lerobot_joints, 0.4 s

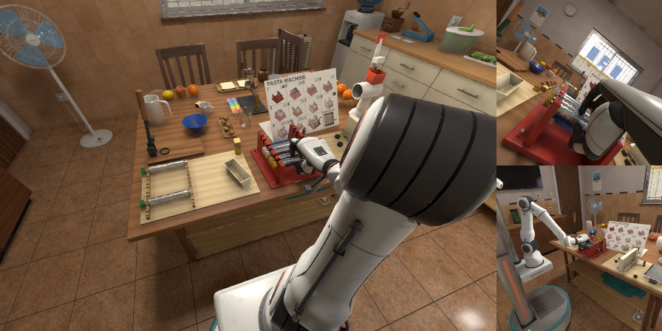R joints 51 5 140 93 64 -162, 530 -228 96, 57 3 -82, 82 3 57, 13, tips 25 42 154, 25 89 155, 9 65 89, -14 61 80, -32 59 72. Torso joints 367. Base. Head -18 46. Camera 17 131 675, 66 -21 -72, -30 -95 0
{"j1.pos": 50.6, "j2.pos": 4.9, "j3.pos": 139.7, "j4.pos": 93.1, "j5.pos": 63.8, "j6.pos": -162.0, "grip.pos": 10, "thumb_x.pos": 24.5, "thumb_y.pos": 42.1, "thumb_z.pos": 154.0, "index_x.pos": 25.1, "index_y.pos": 88.9, "index_z.pos": 155.1, "middle_x.pos": 8.9, "middle_y.pos": 64.5, "middle_z.pos": 89.0, "ring_x.pos": -13.8, "ring_y.pos": 61.1, "ring_z.pos": 79.5, "little_x.pos": -31.6, "little_y.pos": 59.1, "little_z.pos": 71.9, "t1.pos": 367.2, "forward.pos": 0.0, "left.pos": 0.0, "turn_left.pos": 0.0, "pan.pos": -17.7, "tilt.pos": 45.8}

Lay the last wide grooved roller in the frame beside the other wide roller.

{"j1.pos": 51.5, "j2.pos": -1.0, "j3.pos": 139.6, "j4.pos": 87.1, "j5.pos": 60.9, "j6.pos": -153.2, "grip.pos": 10, "thumb_x.pos": 24.6, "thumb_y.pos": 42.4, "thumb_z.pos": 153.8, "index_x.pos": 24.1, "index_y.pos": 89.9, "index_z.pos": 155.1, "middle_x.pos": 8.9, "middle_y.pos": 62.5, "middle_z.pos": 94.0, "ring_x.pos": -14.0, "ring_y.pos": 59.1, "ring_z.pos": 82.5, "little_x.pos": -30.6, "little_y.pos": 58.1, "little_z.pos": 73.9, "t1.pos": 367.3, "forward.pos": -0.1, "left.pos": 0.0, "turn_left.pos": 0.0, "pan.pos": -17.6, "tilt.pos": 45.9}
